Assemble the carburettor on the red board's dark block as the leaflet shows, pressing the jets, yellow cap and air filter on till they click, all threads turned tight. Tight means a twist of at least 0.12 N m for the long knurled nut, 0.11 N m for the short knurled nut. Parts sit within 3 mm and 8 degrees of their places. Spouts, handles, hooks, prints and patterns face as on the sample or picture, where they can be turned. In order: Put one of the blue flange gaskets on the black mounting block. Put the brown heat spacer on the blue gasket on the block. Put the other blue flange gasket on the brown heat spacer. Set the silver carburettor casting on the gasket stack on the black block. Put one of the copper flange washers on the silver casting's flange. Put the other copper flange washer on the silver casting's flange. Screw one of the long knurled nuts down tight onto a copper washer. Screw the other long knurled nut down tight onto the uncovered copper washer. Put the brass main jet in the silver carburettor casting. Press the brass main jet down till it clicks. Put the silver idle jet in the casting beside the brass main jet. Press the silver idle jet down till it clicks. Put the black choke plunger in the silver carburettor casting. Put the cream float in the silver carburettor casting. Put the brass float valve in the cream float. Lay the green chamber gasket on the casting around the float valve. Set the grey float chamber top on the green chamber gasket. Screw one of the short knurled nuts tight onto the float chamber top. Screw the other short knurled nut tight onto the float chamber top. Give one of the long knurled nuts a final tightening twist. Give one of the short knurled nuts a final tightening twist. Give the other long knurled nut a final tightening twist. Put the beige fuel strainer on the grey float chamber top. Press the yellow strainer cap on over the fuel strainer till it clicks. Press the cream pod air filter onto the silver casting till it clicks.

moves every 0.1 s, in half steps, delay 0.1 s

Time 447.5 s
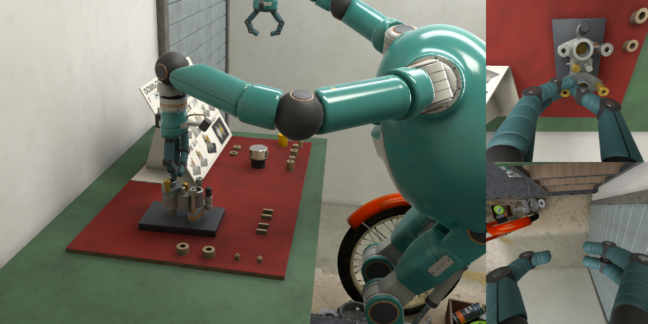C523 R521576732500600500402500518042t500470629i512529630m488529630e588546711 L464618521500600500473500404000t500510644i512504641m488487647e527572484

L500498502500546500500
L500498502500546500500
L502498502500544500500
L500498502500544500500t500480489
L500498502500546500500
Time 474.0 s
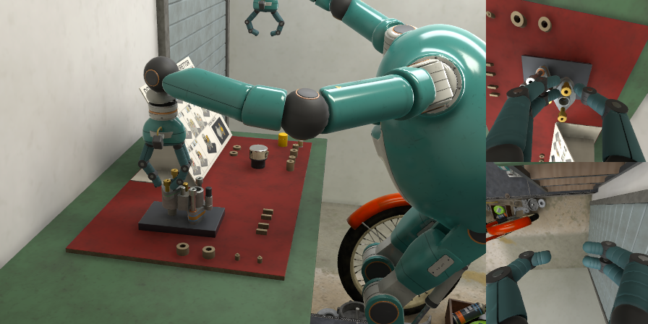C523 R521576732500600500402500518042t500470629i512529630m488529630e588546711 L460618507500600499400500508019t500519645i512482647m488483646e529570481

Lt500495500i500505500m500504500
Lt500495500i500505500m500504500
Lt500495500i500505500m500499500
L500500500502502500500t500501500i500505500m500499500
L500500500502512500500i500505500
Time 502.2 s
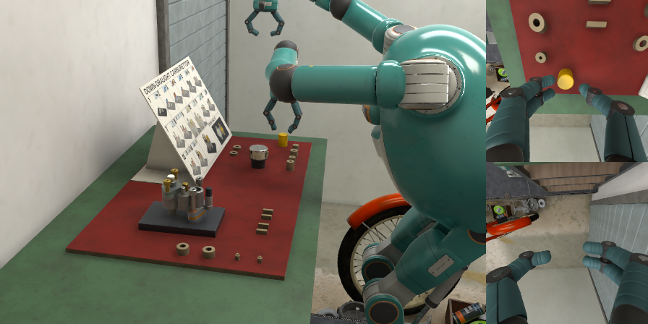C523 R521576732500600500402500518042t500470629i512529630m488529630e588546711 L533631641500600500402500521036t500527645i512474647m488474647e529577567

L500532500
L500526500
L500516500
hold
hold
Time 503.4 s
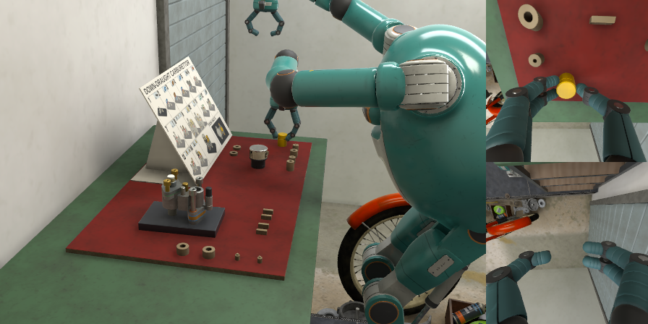C523 R521576732500600500402500518042t500470629i512529630m488529630e588546711 L533638641499600500402499521023t500521646i512481647m488480647e530581567

Lt500495498i500505498m500504498
Lt500490496i500507497m500507497
Lt500488496i500508497m500508497
Li500508497m500508498
hold
hold
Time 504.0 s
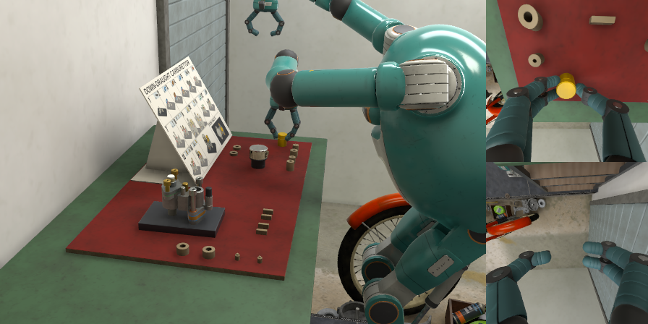C523 R521576732500600500402500518042t500470629i512529630m488529630e588546711 L533638641499600500402499521021t500520645i512482646m488482646e530581567

L500480498
L495458492
L477448472
L458452448
L446460429
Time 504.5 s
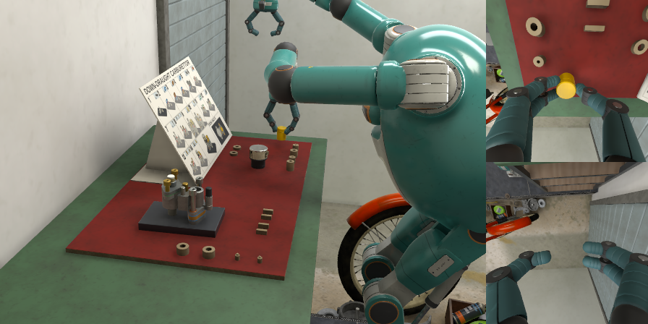C523 R521576732500600500402500518042t500470629i512529630m488529630e588546711 L531631639499600500402499521021t500520645i512482646m488482646e528577564

L441470420500498500500
L437474418
L437474418
L437476418
L439476418498498498500
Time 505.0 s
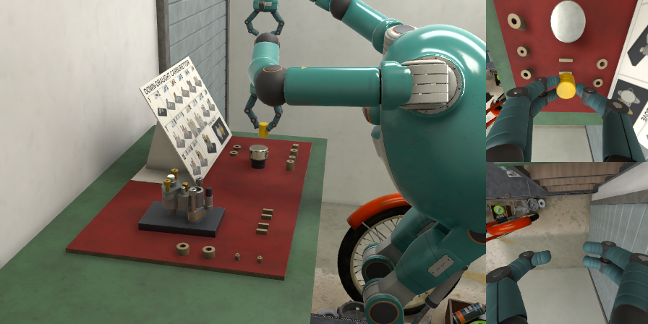C523 R521576732500600500402500518042t500470629i512529630m488529630e588546711 L515622617499600501402499520021t500520645i512482646m488482646e519573544

L441476418
L441478416
L445480411500498500500
L448480409
L450482407
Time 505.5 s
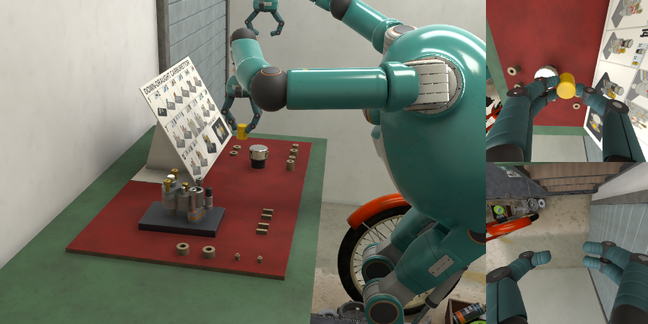C523 R521576732500600500402500518042t500470629i512529630m488529630e588546711 L499616594500600500402500519021t500520645i512482646m488482646e516570523

L452484406
L452486406
L454486406
L454486406
L454484406498498500500
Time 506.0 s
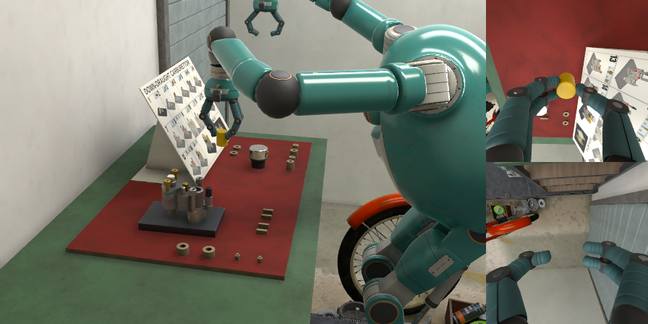C523 R521576732500600500402500518042t500470629i512529630m488529630e588546711 L487611568500600500402500519021t500520645i512482646m488482646e519567503

L452484408
L452486408
L452486406
L454484404
L454484406
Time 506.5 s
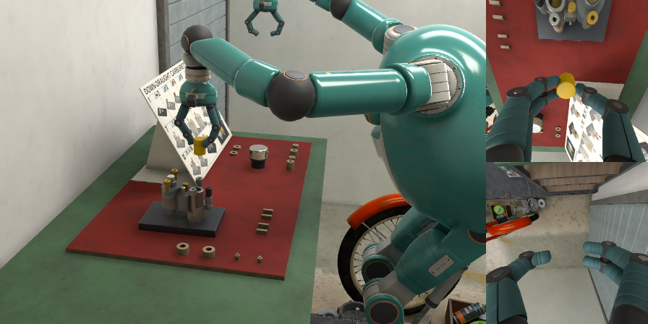C523 R521576732500600500402500518042t500470629i512529630m488529630e588546711 L474607542500600500402500518021t500520645i512482646m488482646e524564490

L454486408
L455488412500498500500
L460492422
L475510450
L490526479
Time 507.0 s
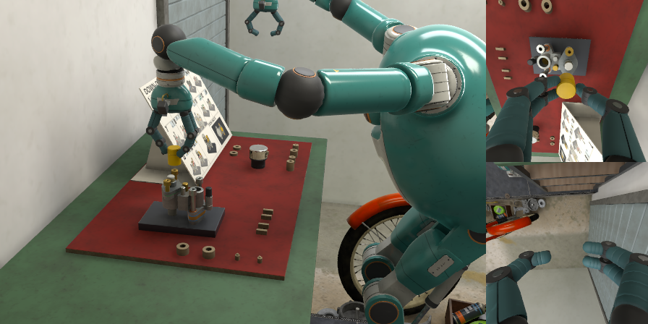C523 R521576732500600500402500518042t500470629i512529630m488529630e588546711 L462603518501600500401500517021t500520645i512482646m488482646e527561485

L497522494
L500506500498500502500
hold
hold
hold
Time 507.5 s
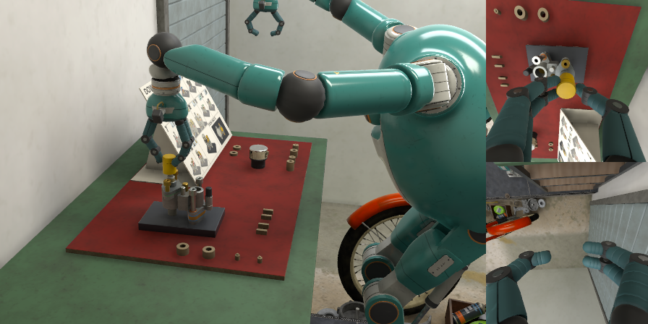C523 R521576732500600500402500518042t500470629i512529630m488529630e588546711 L461607515500600499401500517021t500520645i512482646m488482646e527563484

L500502500502500498500
L502506500504500498500
L502508498504500498500
L502508498504500496500
L502508500
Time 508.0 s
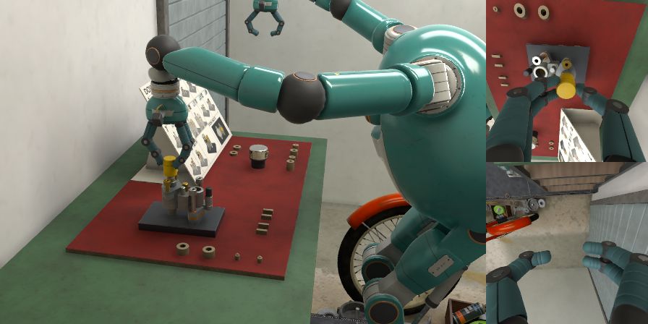C523 R521576732500600500402500518042t500470629i512529630m488529630e588546711 L461608515501600502401501517021t500520645i512482646m488482646e527563484

L502510500
L500508500
L500508500502498500500
L500510500
L500510500500500500500
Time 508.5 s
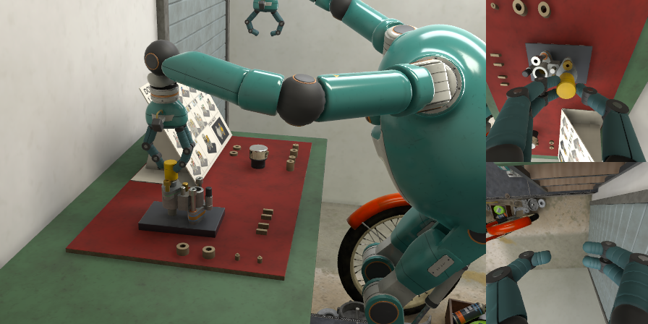C523 R521576732500600500402500518042t500470629i512529630m488529630e588546711 L461611515503600503401502516021t500520645i512482646m488482646e527564484

L500510500
L500510500
L500510500
L500510500
L500510500
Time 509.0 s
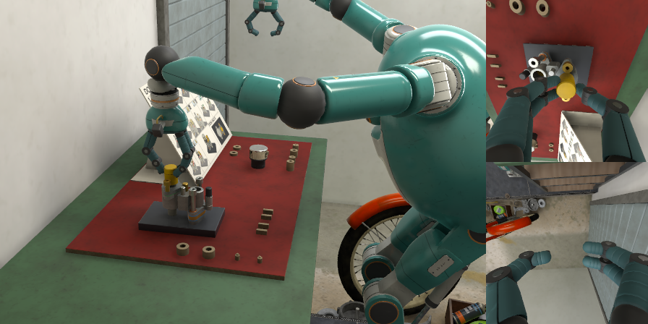C523 R521576732500600500402500518042t500470629i512529630m488529630e588546711 L461613515503600503401502517021t500520645i512482646m488482646e527566484

L500510500
L500508500
hold
hold
L500506500
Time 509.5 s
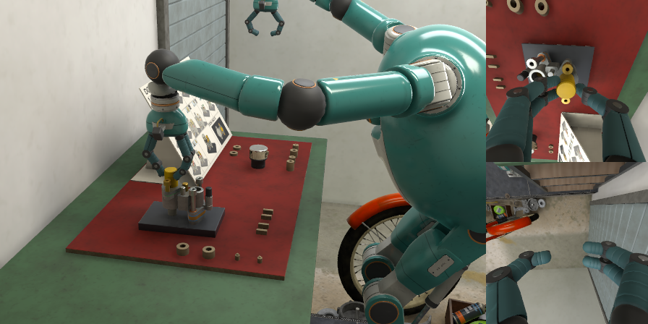C523 R521576732500600500402500518042t500470629i512529630m488529630e588546711 L461615515503600503401502517021t500520645i512482646m488482646e527566484

L500510500
L500512500
L500514500
L500516500
L500520498
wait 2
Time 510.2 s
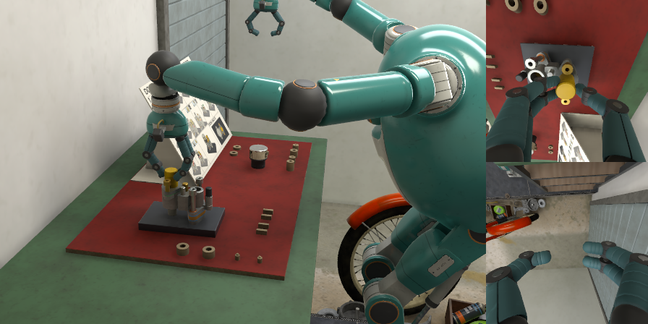C523 R521576732499600500402500518042t500470629i512529630m488529630e588546711 L461616515502600503401501517020t500519645i512482646m488482646e527567483

L500510498
L500502498
L500502500
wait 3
Lt500493498i500506499m500507498
Lt500497499i500502499m500502499
Lt500501500i500499500m500499500
Lt500502500i500498500m500498500
Lt500503500i500497500m500497500
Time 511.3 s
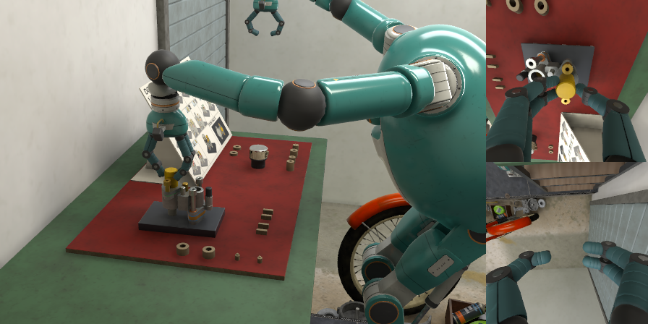C523 R521576732500600500402500518042t500470629i512529630m488529630e588546711 L461615515502600503401502517023t500521645i512480646m488480647e527567484

hold
Lt500502500i500498500
Lm500498500
Lt500501500i500499500
hold
Li500499500
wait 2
L500480500t500509500i500491500m500491500
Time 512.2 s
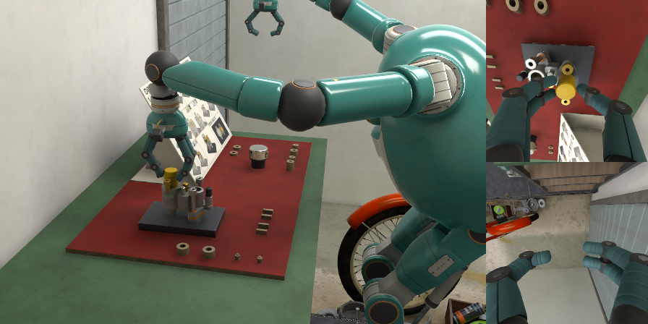C523 R521576732500600500402500518042t500470629i512529630m488529630e588546711 L461616515503600503401502517030t500524645i512477646m488477647e527567484

L505462506t500515500i500486500m500486500
L519460528t500513500
L534472555
L546492574498502500500
L553508585
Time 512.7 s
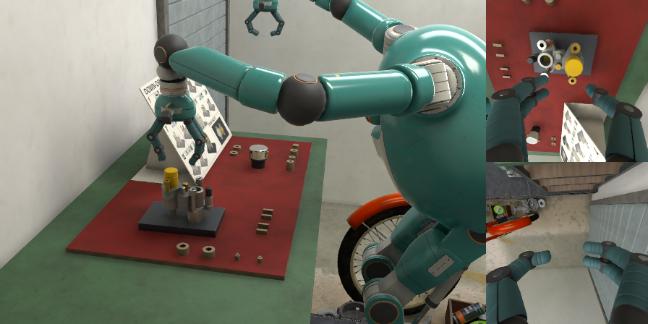C523 R521576732500600500402500518042t500470629i512529630m488529630e588546711 L466608523502600503401502517056t500538645i512464646m488464647e527564484

L553516587500502500500
L553518587
L553518585500502500500
L555518587
L553516587
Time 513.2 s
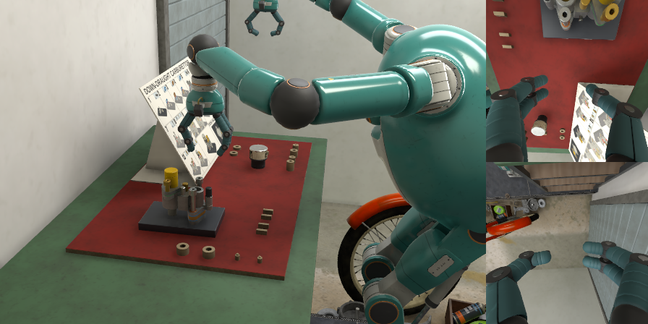C523 R521576732500600500402500518042t500470629i512529630m488529630e588546711 L481613547501600501402501519057t500538645i512463646m488463647e525567487

L553516585500502500500
L553516587
L553518587
L553518585500502500500
L553516585
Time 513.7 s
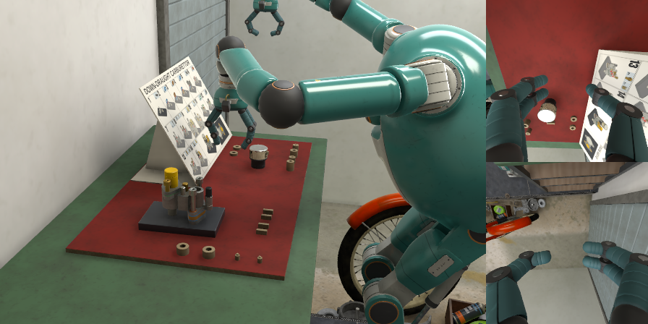C523 R521576732500600500402500518042t500470629i512529630m488529630e588546711 L495617571501600501402501520057t500538645i512463646m488463647e520571500

L553516585
L553518585500502500500
L551516581
L546518572
L529524545500500502500
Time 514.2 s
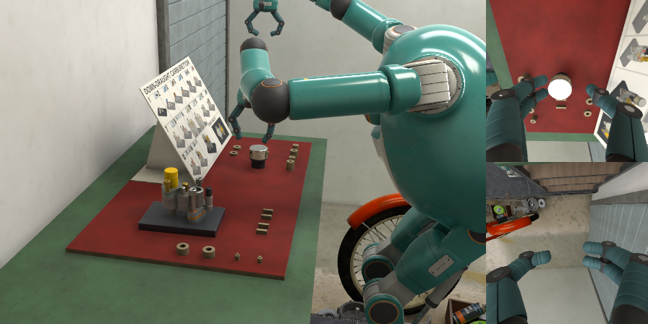C523 R521576732500600500402500518042t500470629i512529630m488529630e588546711 L509622594501600500402501521057t500538645i512463646m488463647e517575519

L512528521
L503520506500500500500
hold
hold
hold
hold
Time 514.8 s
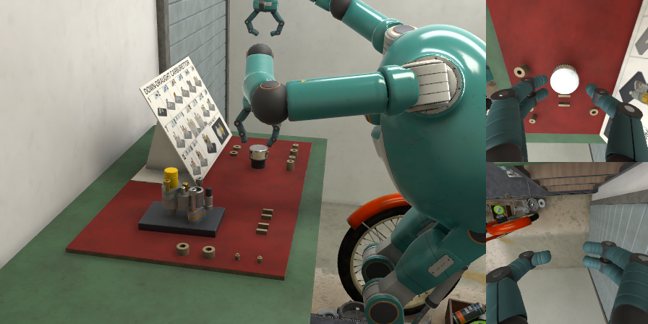C523 R521576732500600500402500518042t500470629i512529630m488529630e588546711 L512626598500600500402500521057t500538645i512463646m488463647e517578525

L502514498
L504528498
L502532498
L500528498
L500518500
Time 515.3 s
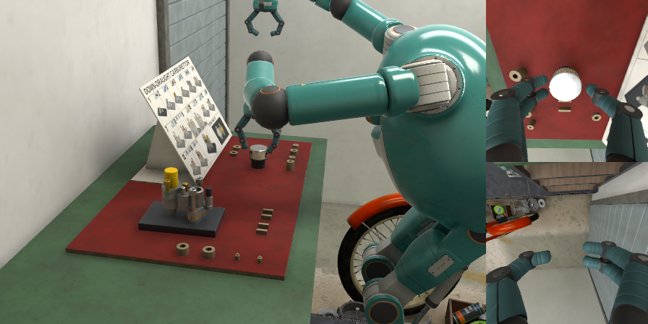C523 R521576732500600500402500518042t500470629i512529630m488529630e588546711 L512632598500600500402500521057t500538645i512463646m488463647e517580524

hold
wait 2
Lt500495500i500505500m500505500
hold
Lt500495500m500505500
Lt500495500i500505500m500505500
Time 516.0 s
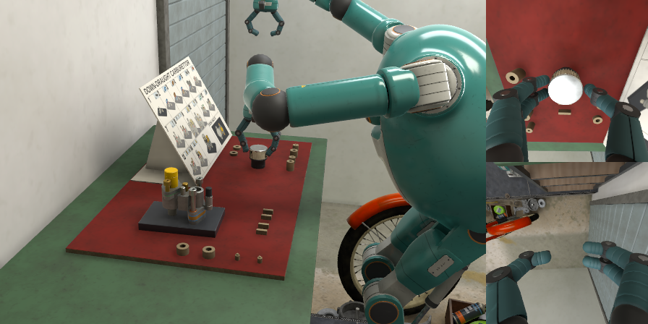C523 R521576732500600500402500518042t500470629i512529630m488529630e588546711 L512633598500600500402500521050t500534645i512467646m488467647e518582524

Lt500495500i500505500m500505500
Lt500495500m500505500
Lt500495500i500504500m500505500
Lt500498500i500501500m500502500
Lt500493498i500504499m500505498
Lt500489497i500507498m500508498
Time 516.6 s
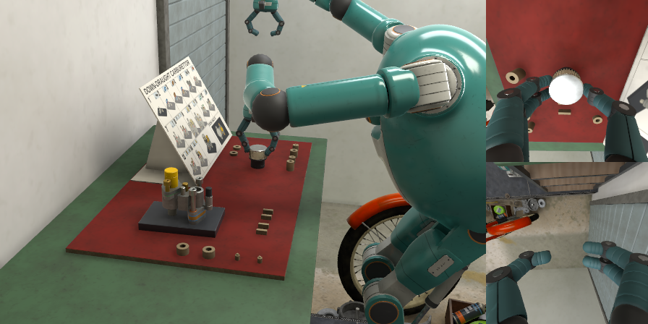C523 R521576732500600500402500518042t500470629i512529630m488529630e588546711 L512633598500600500402500521042t500530646i512471647m488471647e518582524

Li500508498
Lt500489497i500509498m500509498
hold
hold
L500480498
L497460494500502500500
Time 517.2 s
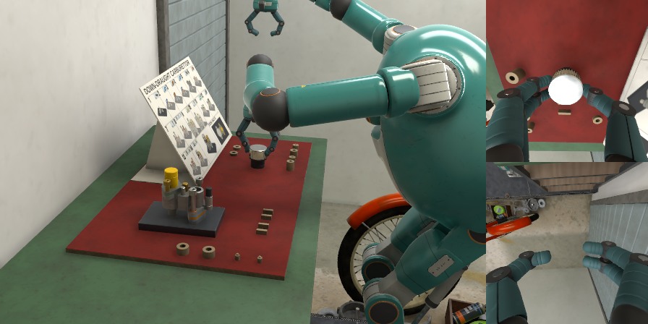C523 R521576732500600500402500518042t500470629i512529630m488529630e588546711 L513633598500600500402500521040t500529645i512471646m488471646e518582524

L485448473500506500500
L475446448498510500500
L465452429500514500500
L458464420500518500500
L455470414500518500500e511472429
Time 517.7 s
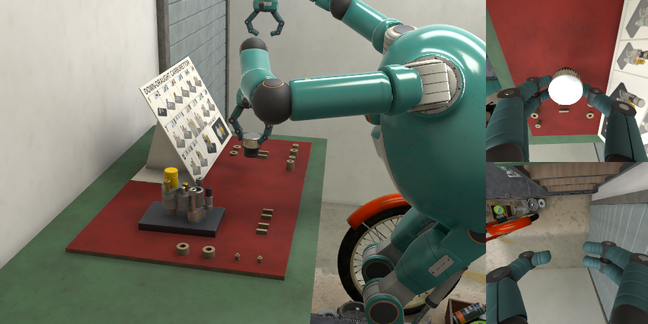C523 R521576732500600500402500518042t500470629i512529630m488529630e588546711 L506620585500600500405500530040t500529645i512471646m488471646e517574515

L457470414500518500500
L457470414500516500500
L459474414498516500500
L459474410498514500500
L461476410500512500500
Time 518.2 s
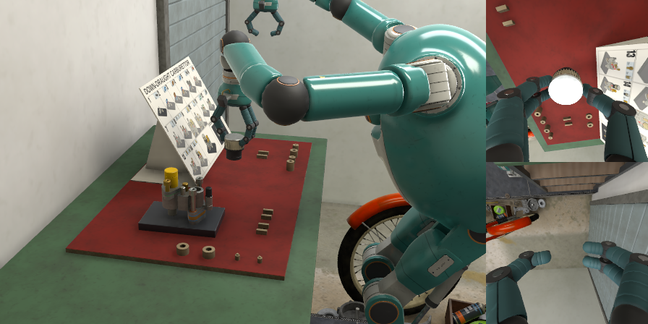C523 R521576732500600500402500518042t500470629i512529630m488529630e588546711 L495612562500600500411500545040t500529645i512471646m488471646e522568496

L463478409500512500500
L463478409498512500500
L462480407498512500500
L463480409500512500500
L463478409500512500500
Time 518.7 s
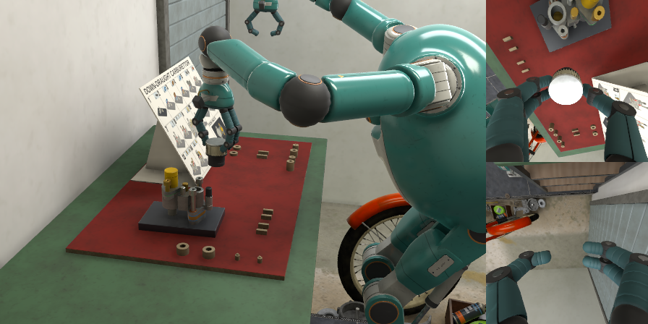C523 R521576732500600500402500518042t500470629i512529630m488529630e588546711 L485606536500600500416500554040t500529645i512471646m488471646e529564481

L465480409500512500500
L467484415498512502500
L470490425498510502500
L481506454
L492522483500502500500
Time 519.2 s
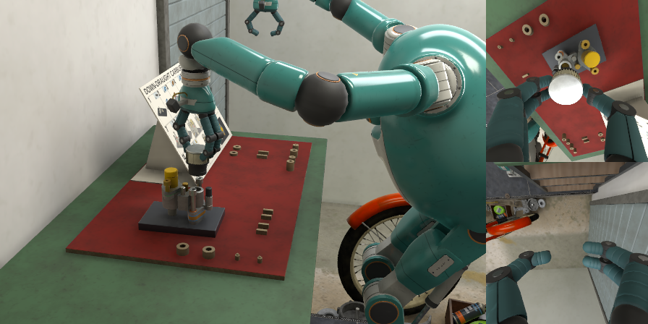C523 R521576732500600500402500518042t500470629i512529630m488529630e588546711 L476602514500600500422500563040t500529645i512471646m488471646e535561473

L498518496
hold
hold
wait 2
L500502500498500500500
L500504500
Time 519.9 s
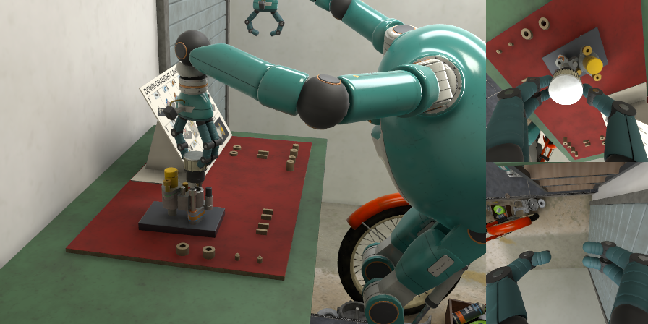C523 R521576732500600500402500518042t500470629i512529630m488529630e588546711 L475605513500600500422500563040t500529645i512471646m488471646e536562472

L500506502496502500500
L500506502496502502500
L500506502496500502500
L500508498
L500510500
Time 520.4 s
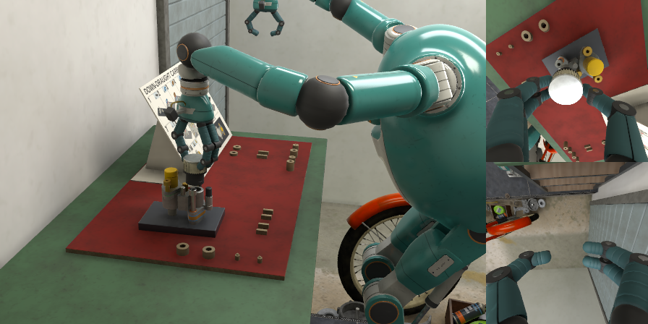C523 R521576732500600500402500518042t500470629i512529630m488529630e588546711 L475607513499600496423501563040t500529645i512471646m488471646e535562472

L500510500
L502510500
L502510500
L500508500
L500508500
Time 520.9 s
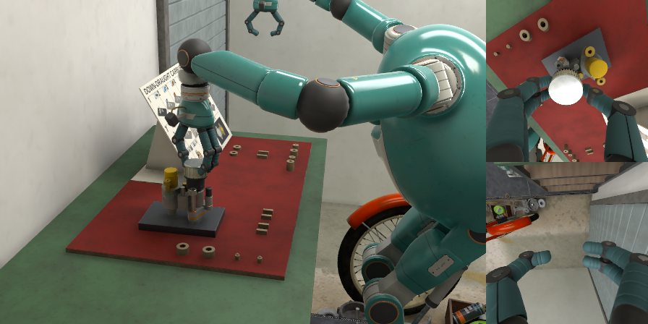C523 R521576732500600500402500518042t500470629i512529630m488529630e588546711 L475610513499600496423501563040t500529645i512471646m488471646e536563472

L500508500
L500510500
L500510500
L500510500t500490498i500508499m500508499
L500506500i500507499m500508499
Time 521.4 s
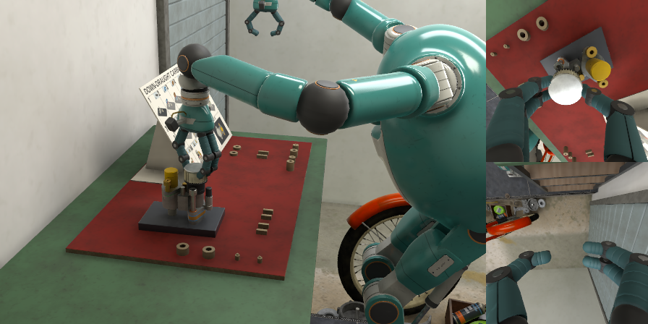C523 R521576732500600500402500518042t500470629i512529630m488529630e588546711 L475613513499600496423501563034t500526644i512474646m488474646e536564472

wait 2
L500504500t500490497
L500508500
L500512500
L498514500
L498516500
